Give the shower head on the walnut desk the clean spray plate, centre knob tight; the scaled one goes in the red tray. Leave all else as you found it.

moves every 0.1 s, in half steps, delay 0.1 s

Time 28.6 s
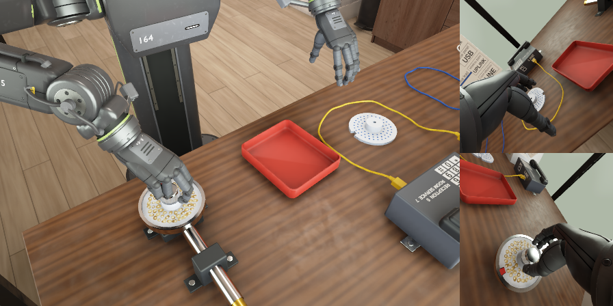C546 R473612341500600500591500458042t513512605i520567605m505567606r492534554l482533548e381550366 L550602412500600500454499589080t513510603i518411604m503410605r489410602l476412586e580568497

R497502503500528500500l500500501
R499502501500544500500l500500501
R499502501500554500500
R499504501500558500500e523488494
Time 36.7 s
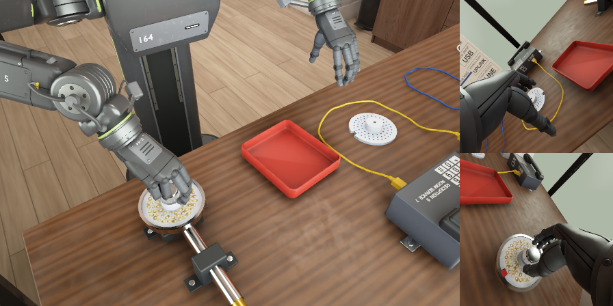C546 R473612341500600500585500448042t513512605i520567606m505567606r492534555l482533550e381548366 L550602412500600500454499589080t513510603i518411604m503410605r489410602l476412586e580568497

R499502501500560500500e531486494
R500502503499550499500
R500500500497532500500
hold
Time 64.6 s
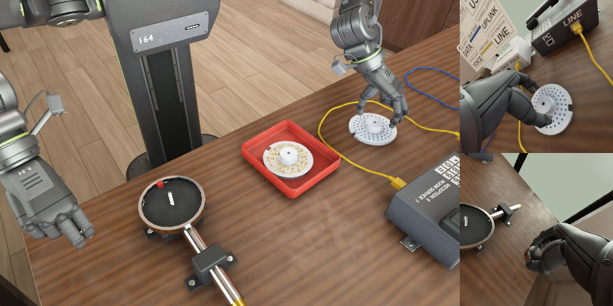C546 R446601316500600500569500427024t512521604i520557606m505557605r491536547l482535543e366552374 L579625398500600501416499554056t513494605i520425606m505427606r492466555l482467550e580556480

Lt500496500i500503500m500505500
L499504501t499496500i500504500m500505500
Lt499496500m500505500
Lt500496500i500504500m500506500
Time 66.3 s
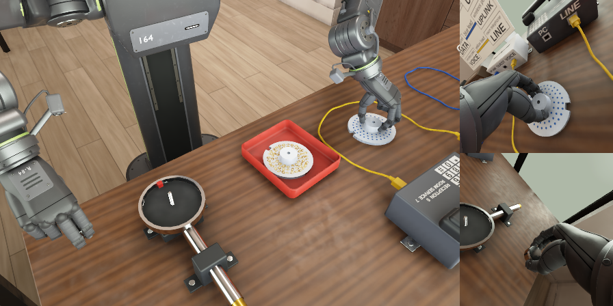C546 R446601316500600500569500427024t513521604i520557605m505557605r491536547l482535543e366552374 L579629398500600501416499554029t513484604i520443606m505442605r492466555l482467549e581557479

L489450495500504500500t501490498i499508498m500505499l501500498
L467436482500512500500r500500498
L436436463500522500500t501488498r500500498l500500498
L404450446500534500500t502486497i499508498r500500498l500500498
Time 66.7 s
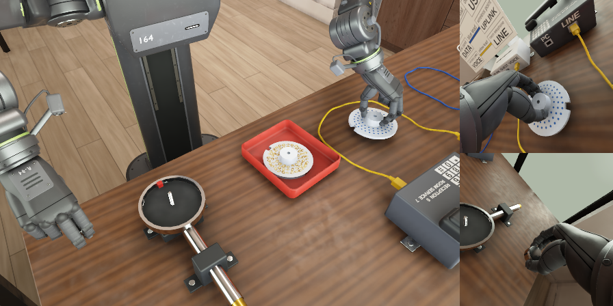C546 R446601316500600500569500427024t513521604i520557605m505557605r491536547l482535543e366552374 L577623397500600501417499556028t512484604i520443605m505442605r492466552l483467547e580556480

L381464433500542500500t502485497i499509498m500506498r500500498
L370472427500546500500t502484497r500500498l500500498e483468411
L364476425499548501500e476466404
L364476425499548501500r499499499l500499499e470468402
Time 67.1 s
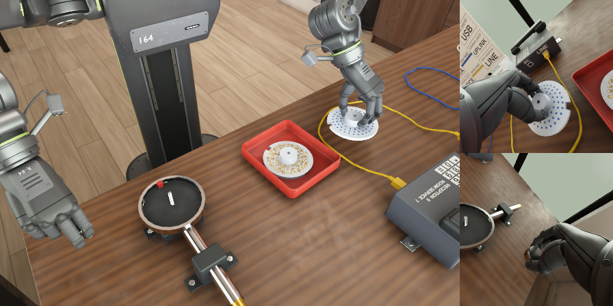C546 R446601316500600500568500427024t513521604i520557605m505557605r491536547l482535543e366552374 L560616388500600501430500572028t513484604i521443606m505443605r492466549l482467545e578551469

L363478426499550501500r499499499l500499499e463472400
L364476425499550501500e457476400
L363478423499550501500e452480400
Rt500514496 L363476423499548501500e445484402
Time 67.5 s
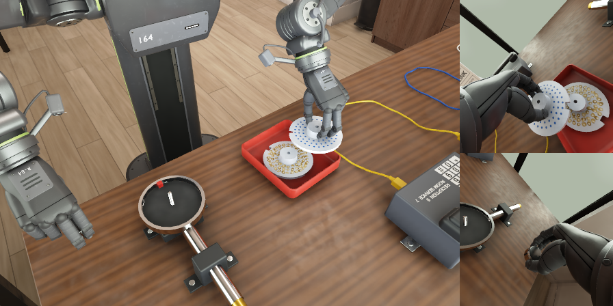C546 R445601316500600500568500427024t513521604i520557605m505557605r491536547l482535543e366551374 L538612376500600501452499588028t513483604i521443606m505442605r491466548l482466543e572546454

L364476425499548501500i498510497r500499499l500499499e439488405
L364476425499548501500e436494408
L364478425499550501500e431496411
L367482424499550501500e426502412
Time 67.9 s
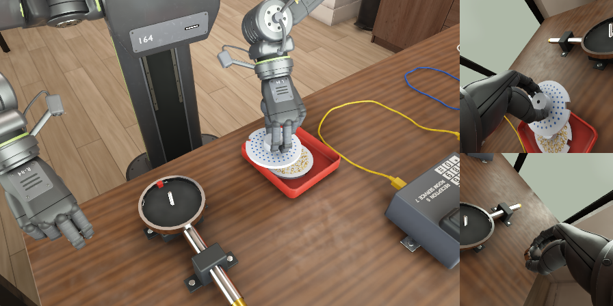C546 R445601316500600500568500427024t512520604i520557605m505557605r491536547l482535543e366552374 L516609364501600501477499597028t513484604i520443606m505443605r491465547l482465543e562543438

L367486424499548501500e422508416
L371492426499546501500e419518419
L374496429497544503500e418528424
L381500430497544503500e417530431
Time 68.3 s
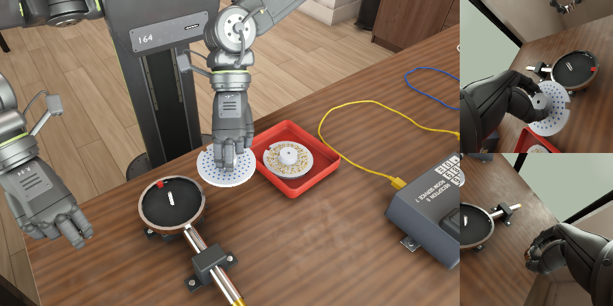C546 R445601316500600500568500427024t512520604i520557605m505557605r491536547l482535543e366551374 L494607352501600502504498600028t513484604i520443605m505443605r492465547l482465542e550544425

L397500440497538503500
L417500450496530501500
L444500468497520500500
L471500484497512500500
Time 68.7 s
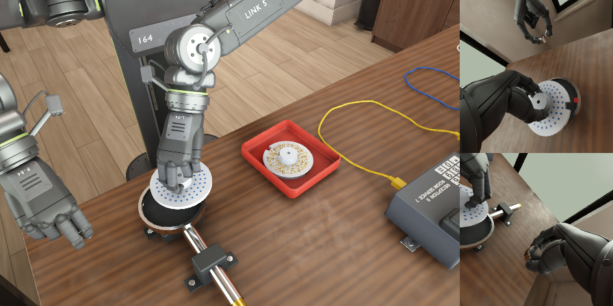C546 R445601316500600500568500427024t512520604i520557605m505557605r491536547l482535543e366551374 L476607342500600502526498597028t513484604i520443605m505443605r492465547l482465542e537548415

L489498495
hold
hold
hold
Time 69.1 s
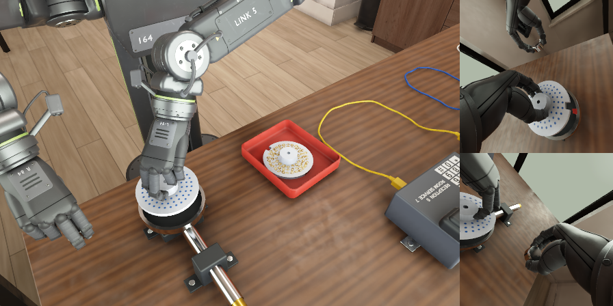C546 R445601316500600500569500427024t512520604i520557605m505557605r491536547l482535543e366551374 L472607340500600501531499595028t513484604i520443605m505443605r492465547l482465542e534549413

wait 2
L503498503
hold
L501498504
hold
L501498504
Rt502515497i499493498
hold
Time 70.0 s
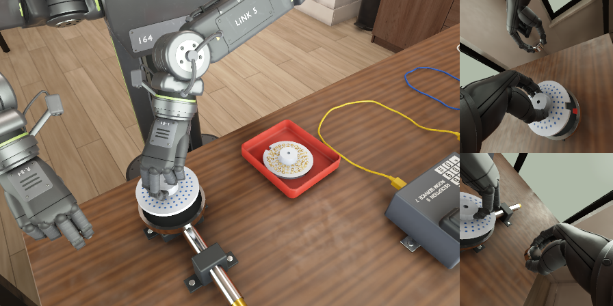C546 R445601316500600500569500427024t512520604i520557605m505557605r491536547l482535543e366551374 L472607340500600500531500595028t513484604i520443605m505443605r492465547l482465542e534549414

L501500504
L501504504500502500500
L501506504
L501506504
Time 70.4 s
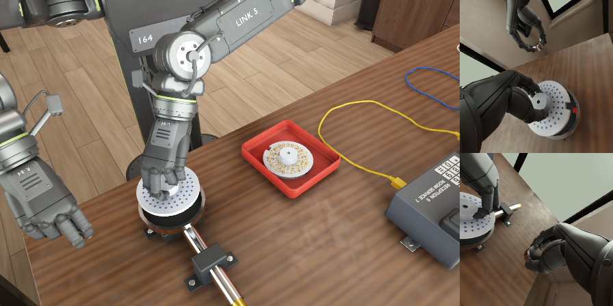C546 R445601316500600500569500427024t513520605i520557605m505557605r491536547l482535543e366551374 L473607340500600500531499595028t513484604i520443605m505443605r492465547l482465542e534550414

L501506504
L501508504
L500510503
L500512503
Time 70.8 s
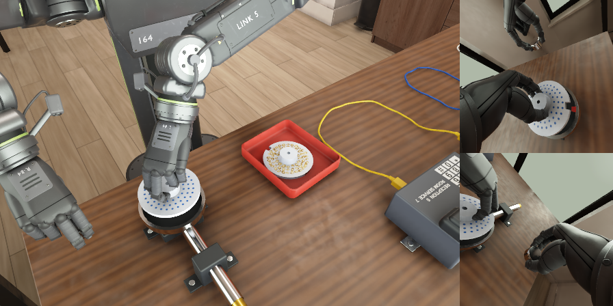C546 R445601316500600500569500427024t513520605i520557605m505557605r491536547l482535543e366551374 L473609340500600501532499595028t513484604i520443605m505443605r492465547l482465542e534550414

L500512503
hold
hold
hold
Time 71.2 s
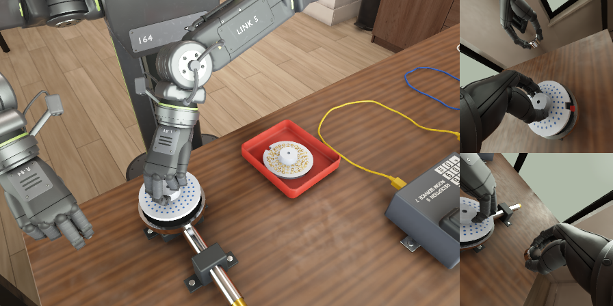C546 R445601316500600500569500427024t513520605i520557605m505557605r491536547l482535543e366551374 L473611340500600501532499595028t513484604i520443605m505443605r492465547l482465542e534552413

hold
L501508501
L501520501500502500500
L501526501
L500528503
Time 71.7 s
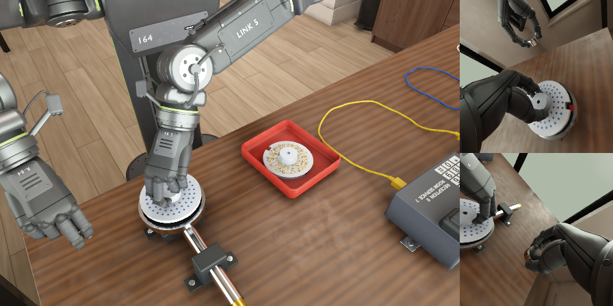C546 R445601316500600500569500427024t513520605i520557605m505557605r491536547l482535543e366551374 L473613340500600501532499595028t513484604i520443605m505443605r492465547l482465542e534552413

L500526503
L500522503
L500514503
hold
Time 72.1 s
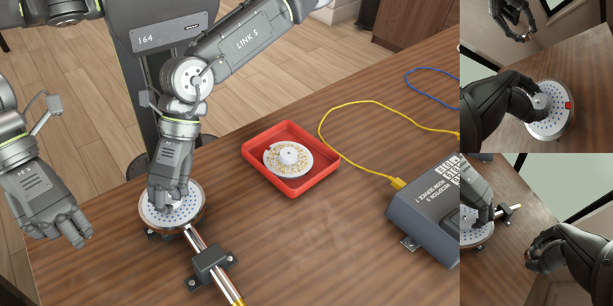C546 R445601316500600500569500427024t513520605i520557605m505557605r491536547l482535543e366551374 L473617340500600501533499594028t513484604i520443605m505443605r492465547l482465542e534555412

hold
Rt500515496m501493498
hold
hold
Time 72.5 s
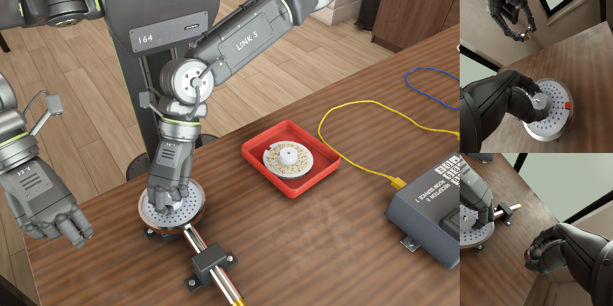C546 R445601316500600500569500427024t512520605i520557605m505557605r491536547l482535543e366551374 L473617340500600501533499595028t513484604i520444605m505443605r492465547l482465542e534556412

Lt501492499i499505499m500503499
L501496504t501500500i500501500m500501500
Lt500501500i500499500m500499500
Lt500501500i500498500m500498500
Lt500502500i500498500m500497500
R503498506 L501494501t500502500i500497500m500497500
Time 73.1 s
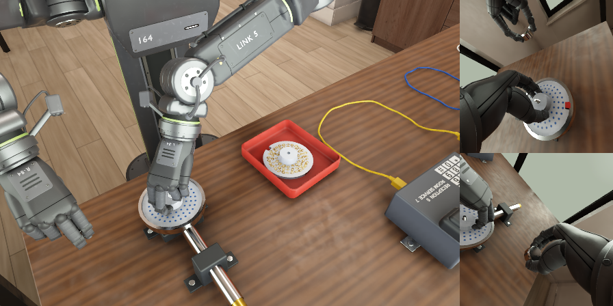C546 R445601316500600500569500427024t512520605i520557605m506557605r491536547l482535543e366551374 L473617340500600501533499595032t513486605i520441606m505441605r492465547l482465542e534555412

R512500514500496500500t502515496m499492497 L501478501t500507500i500490500m500491501r500500502l500501503e496484501
R526502528500490500500 L506460503t500512500i500485500m500486501r500501503l500501502
R548508549500482500500 L524438509500498500500t500515500i500482500m500483500r500501506l501502505
R568512568500474500500 L551428516500494500500t500510500m500488500l500501502
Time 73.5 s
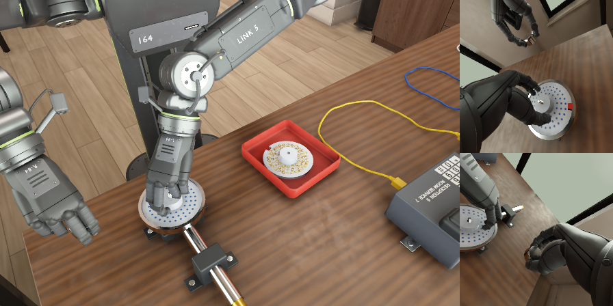C546 R448601318500600500571500429024t512520605i520557605m505557605r491536547l482535543e367551373 L473614340500600501533499595053t513495605i520429606m505429606r492466549l481466545e534553413

R586514583500468500500e539488480 L594432527500488500500
R596516593500464500500e548484477 L629446536500484500500r500500502l500500501
R598518595500462500500e556484474 L651456543500482500500m500499500r500500502
R589520589500464500500e558488475 L659462545500482500500
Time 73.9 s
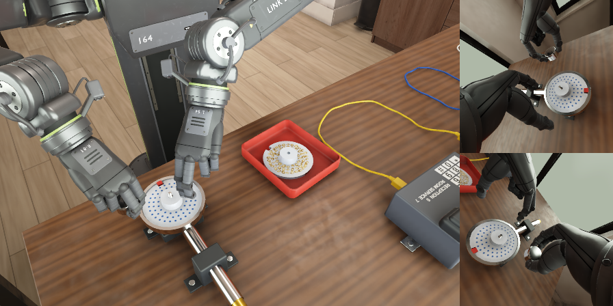C546 R462604330499600500582501443024t512520605i520557605m505557605r491536547l482535543e372550370 L488603344500600500526500596070t512503605i520420606m505420606r492466554l482467547e544548419

R566526567500470500500e545496479 L655464544500482500500l500500501
R543530545500478497500e531502485 L644468541500484500500r500500501l500500501
R522524524501486499500e518508490 L615474533501486499500l500500501
L587482525501490499500l501500501
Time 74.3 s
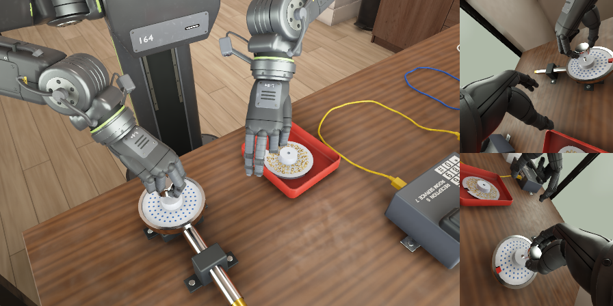C546 R472608340499600500590500456024t512520605i520557605m505557605r491536547l482535543e380548367 L513598349500600500517500599070t512503605i520420606m505420606r492466555l482467548e559545433

L551490516
Ll501500501
hold
hold
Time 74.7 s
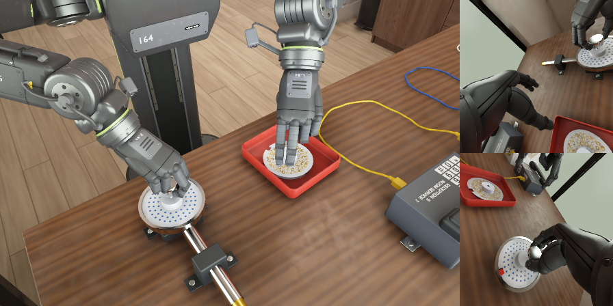C546 R473609341500600500591501458024t512520605i520557605m505557605r491536547l482535543e380549366 L521596351500600500514500599070t512503605i520420606m505420606r492466556l482467549e564545439

hold
R497502503
R497506503
R497510503
R499512501
R499514501
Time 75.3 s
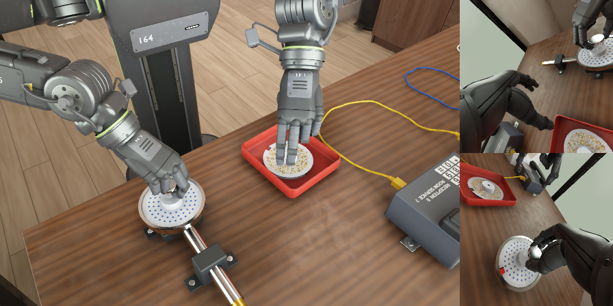C546 R473610341500600500591500458024t512520605i520557605m505557605r491536547l482535543e380550366 L521596351500600500514500599070t512503605i520420606m505420606r492466556l482467550e564545439

R499516501499504499500
R500512503499528499500t503515496 L500498503
R500508503500554500500
R500502503500576500500
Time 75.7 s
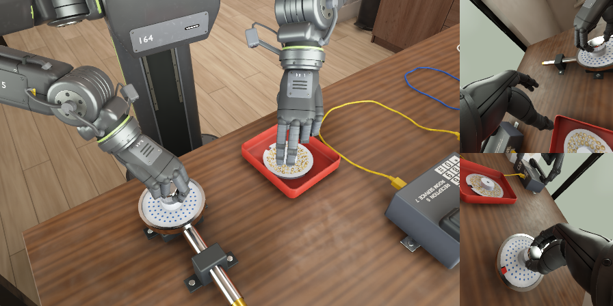C546 R473613341500600500589500455024t513521605i520557605m505557605r491536547l482535543e380550366 L521596351500600500514500599070t512503605i520420606m505420606r492466556l482467550e564545439

R500500503500580500500e537486491
R500500503499562499500
hold
hold
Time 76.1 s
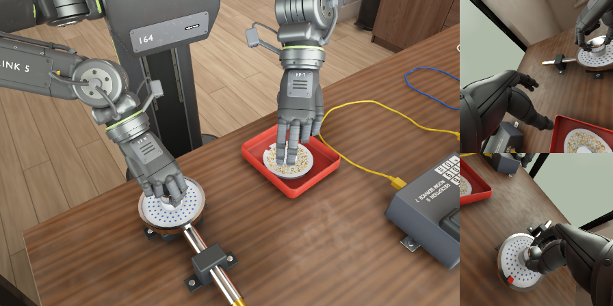C546 R473613341500600501565500424023t513521604i520557605m505557605r491536547l482535543e384549365 L522596351500600500514500599070t512503605i520420606m505420606r492466556l482467550e564545439

hold
hold
hold
R499498501499498501500t501507499i499496499m500496499
R496498499t501500500i500499500m500499500
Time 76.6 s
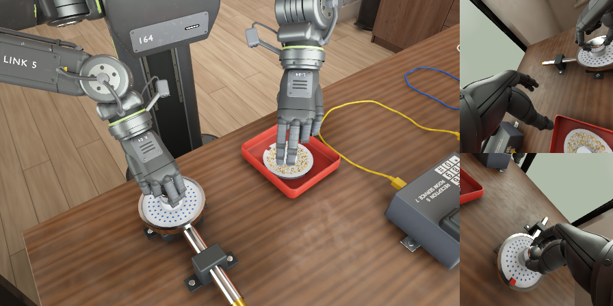C546 R473613341500600500560500420023t513521604i520557605m505557605r491536547l482535543e385548364 L521596351500600500514500599070t512503605i520420606m505420606r492466556l482467550e564545439

R480500486t500499500i500501500m500501500
R471500475500502500500t500499500i500502500m500502500
R505500483t499498500i500502500m500502500
R551500505t499498500i500502500m500503500
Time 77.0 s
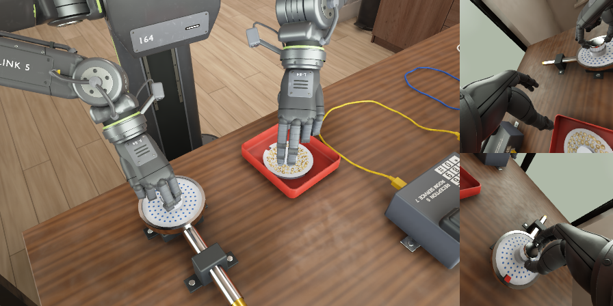C546 R470613338500600500560500420028t514519605i520560605m505559606r491536547l482535543e383549365 L522596351500600500514500599070t512503605i520420606m505420606r492466556l482467550e564545439

R563500536t499493500i500507500m500507500r500498502l500500502e569486483
R542500554t502496500r500498505l500498504
R502498552t505502500r500498505l500499503
R464498537r500500503l501499504
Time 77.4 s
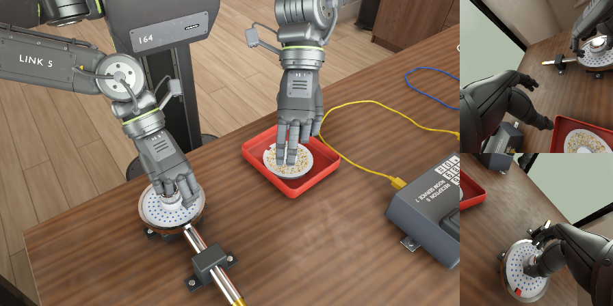C546 R478613343500600500560500420042t512511605i520566606m505566606r492534550l481534546e390548363 L522596351500600500514500599070t512503605i520420606m505420606r492466556l482467550e564545439

R441498507r500500502l501499503
R437498478r500500502
R454500453
R475500442m498491499r500500502l500500501
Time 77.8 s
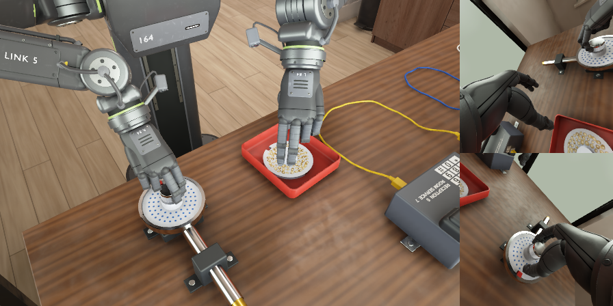C546 R471613344500600499560499420048t513512605i521571606m506573606r492534553l482533549e384549365 L522596351500600500514500599070t512503605i520420606m505420606r492466556l482467550e564545439

R508500449i498494500m499494499e520496494
R538498467m500499500
R558498498
R561498526i500501500
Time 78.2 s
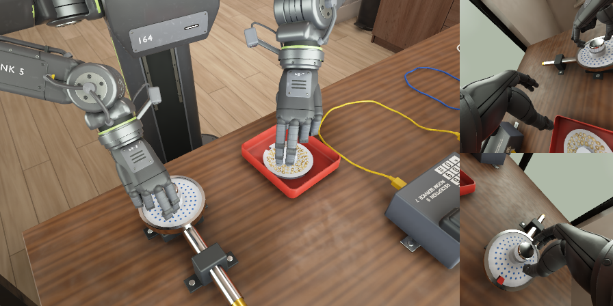C546 R471613336500600500560500420041t513512605i520566606m505565605r492534555l482533550e383549365 L521596351501600500514500599070t512503605i520420606m505420606r492466556l482467550e564545439

R545498549t501502500i500501500m500501500
R524498562t506507501
R491498555t506509500e492496503
R461498537t502503500e465500511
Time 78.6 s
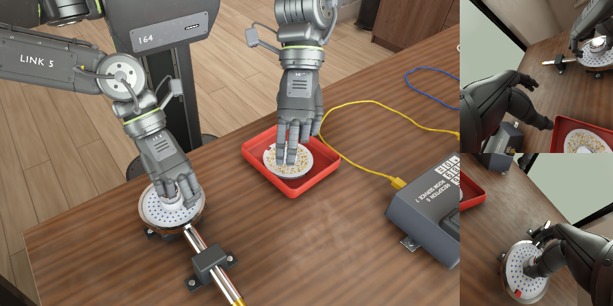C546 R478613343500600500560500420043t512511605i520567606m505567606r492534555l482533550e391548363 L522596351500600500514500599070t512503605i520420606m505420606r492466556l482467550e564545439

R441498507e442504517
R437500478t499499500e438508518
R453500454
R475500442m499491499
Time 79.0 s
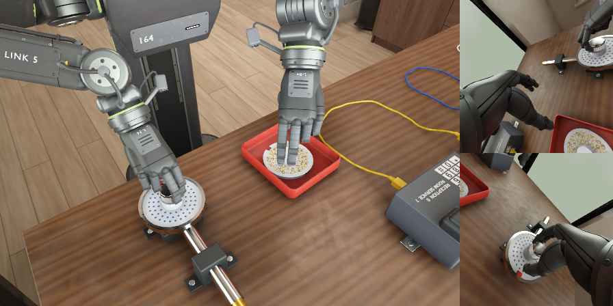C546 R471613344500600499560499420047t513513605i521571606m506573606r492534555l482533550e384548365 L522596351500600500514500599070t512503605i520420606m505420606r492466556l482467550e564545439

R508500449i498494500
R538500467m500499500
R558500498i500499500
R561498526m500501500
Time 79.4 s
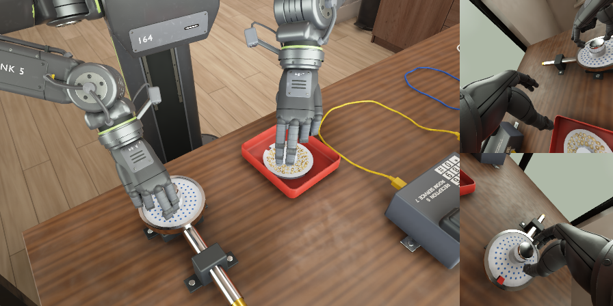C546 R471613336500600500560500420041t513512605i519566606m505566605r492534555l482533550e383549365 L521596351500600500514500599070t512503605i520420606m505420606r492466556l482467550e564545439

R545498549
R524498562t507506501e525488497
R492498554t507509500
R461498537t502503500
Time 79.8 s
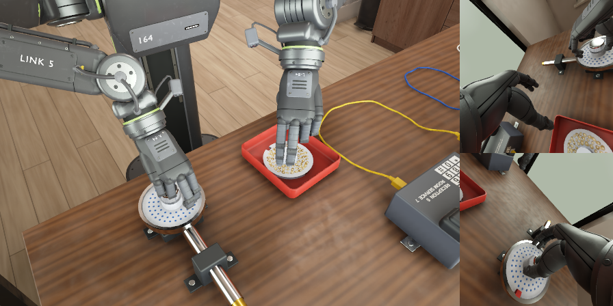C546 R478613343500600500560500420043t512511605i520566606m505566605r492534555l482533550e391548363 L522596351500600500514500599070t512503605i520420606m505420606r492466556l482467550e564545439

R441498507
R437498478t499499500
R453500454
R475500442m498491499
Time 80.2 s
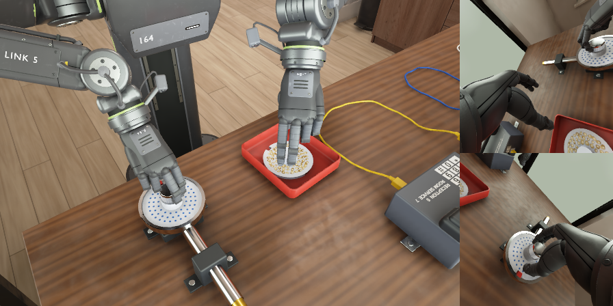C546 R471613344500600499560499420047t513513605i521571606m506573606r492534555l482533550e384548365 L522596351500600500514500599070t512503605i520420606m505420606r492466556l482467550e564545439

R506500450i498494500
R538500467m500499500e548490485
R558498498i500499500m500501500
R563498524
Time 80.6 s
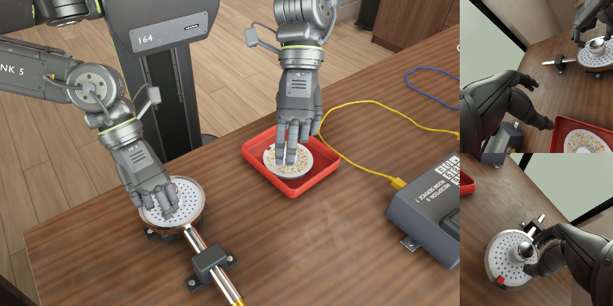C546 R471613336500600500560500420041t513512605i519566606m505566605r492534555l482533550e383549365 L521596351501600500514500599070t512503605i520420606m505420606r492466556l482467550e564545439

R545498549
R524498562i500501500
R491498555t506509500
R461498537t502503500
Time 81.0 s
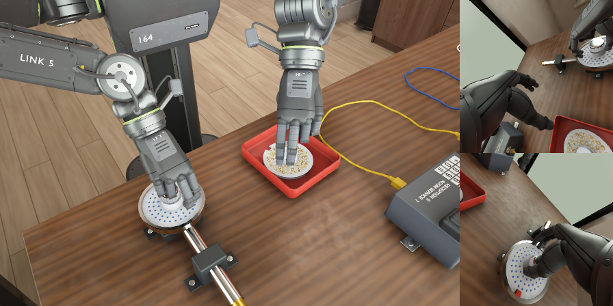C546 R478613343500600500560500420043t512511605i520566606m505567605r492534555l482533550e391547363 L522596351500600500514500599070t512503605i520420606m505420606r492466556l482467550e564545439

R441498507t500501500e442504517
R437500478t499499500
R453500454
R475500442m499491499
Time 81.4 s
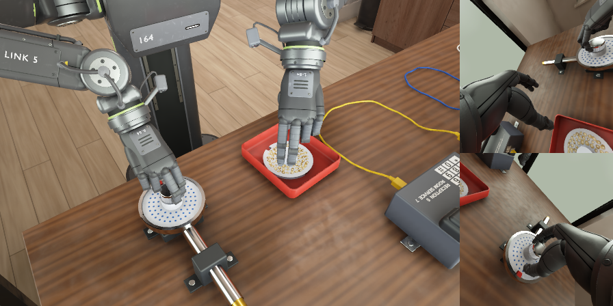C546 R471613344500600499560499420047t513512604i521571606m506573606r492534555l482533550e384548365 L522596351500600500514500599070t512503605i520420606m505420606r492466556l482467550e564545439

R508500449i499494499
R538500467m500499500
R558500498i500499500
R561498526m500501500e565486485
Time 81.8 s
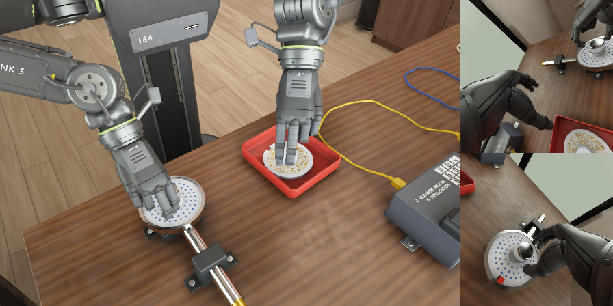C546 R471613336500600500560500420041t512512604i520566605m505566605r492534555l482533550e383549365 L521596351501600500514500599070t512503605i520420606m505420606r492466556l482467550e564545439

R546498550
R524496562t507506501
R491498555t507509500
R460498536t502503500
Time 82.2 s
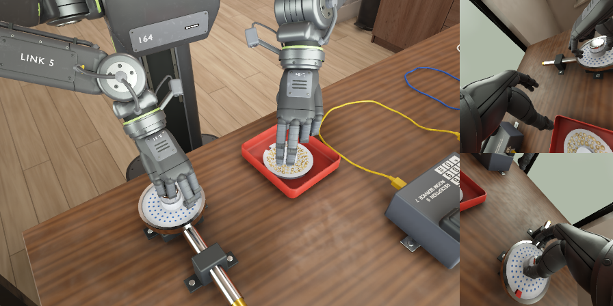C546 R478613343500600500560500420043t512511605i520566605m505566605r492534555l482533550e391547363 L522596351500600500514500599070t512503605i520420606m505420606r492466556l482467550e564545439

R441500507
R437498478t499499500
R453500454
R475500442m498491499e486500506
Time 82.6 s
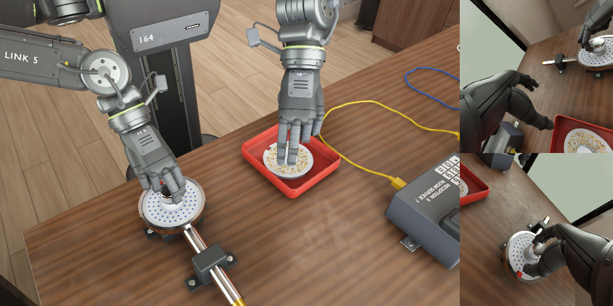C546 R471613344500600499560499420047t513512604i521571606m506573606r492534555l482533550e384548365 L522596351500600500514500599070t512503605i520420606m505420606r492466556l482467550e564545439

R508500449i498494500e520496494
R538498467m500499500e549490486
R558498498i500499500
R561498526
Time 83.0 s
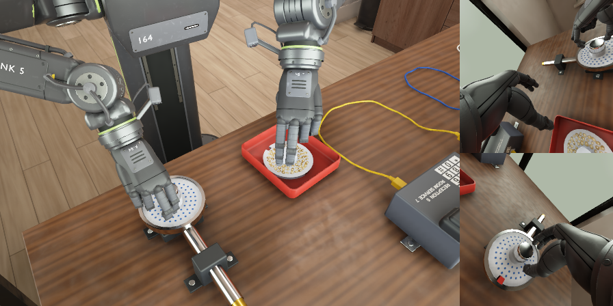C546 R471613336500600500560500420041t513512604i520566605m505566605r492534555l482533550e384548365 L521596351501600500514500599070t512503605i520420606m505420606r492466556l482467550e564545439

R545498549m500501500
R524498562t507507501
R492498554t506509501i500501500
R461498537t502503500
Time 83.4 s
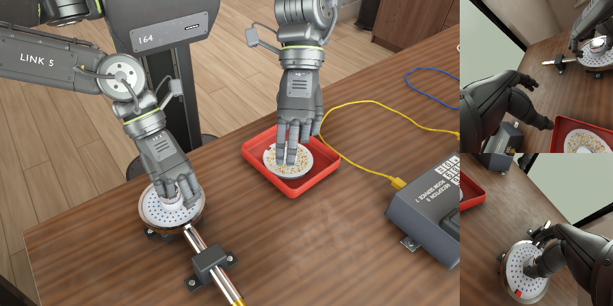C546 R478613343500600500560500420042t512511605i520566605m505567605r492534555l482533550e391547363 L522596351500600500514500599070t512503605i520420606m505420606r492466556l482467550e564545439

R441498507e444506515
R437498478t499499500e441506518
R453500454
R475500442i499498500m499491500
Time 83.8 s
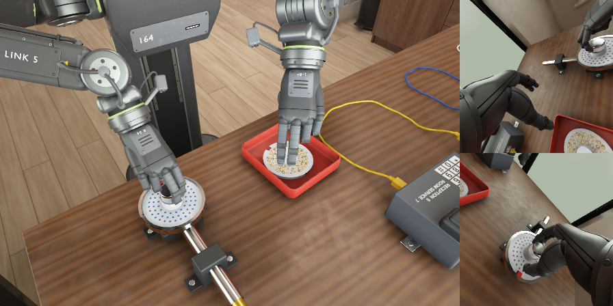C546 R471613344500600499560499420047t513513605i521571606m506573606r492534555l482533550e384548365 L522596351500600500514500599070t512503605i520420606m505420606r492466556l482467550e564545439

R508500449i498494500m499494500
R536498465m500499500
R549500486
R547498503
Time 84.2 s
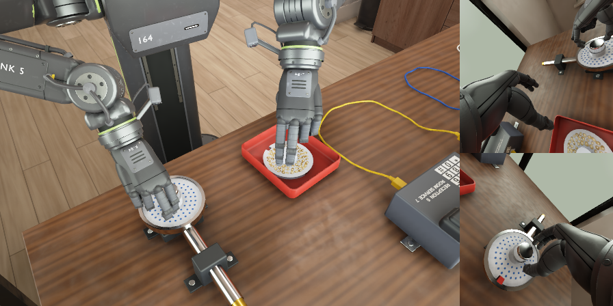C546 R471613336500600500560500420041t513512605i520566606m505566605r492534555l482533550e384548365 L521596351500600500514500599070t512503605i520420606m505420606r492466556l482467550e564545439

R530498509m500501500
R519498510t506505500
Rt509508500
Rt511511500
